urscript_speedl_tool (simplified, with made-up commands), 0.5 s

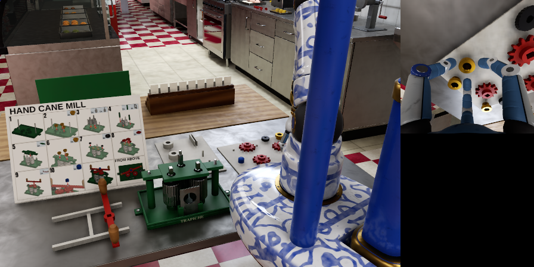R 333 644 1137, 0 100 0, -71 0 71, 46, tips 0 -31 147, 27 16 147, -26 15 147. Base. Camera 689, -1 44 90, 100 1 0

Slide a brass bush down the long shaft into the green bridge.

speedl(in_tool([0.000, -0.001, 0.029, 0.00, 0.00, 0.00]), a=5)
rq_move(231)
set_thumb([0.000, 0.033, -0.010])
set_index([-0.039, -0.021, -0.015])
set_middle([0.040, -0.023, -0.017])
set_base([0.000, 0.000, 0.000])
